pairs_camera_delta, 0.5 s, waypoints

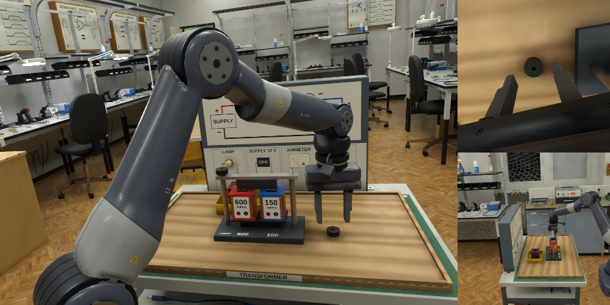R 236 145 772, 10 96 28, -99 7 12, 49. Camera 1294, -10 -96 -27

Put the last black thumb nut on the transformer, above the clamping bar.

position x=+4 y=+31 z=+9 rotation rx=+0.0 ry=+0.0 rz=+0.1 grip=-4
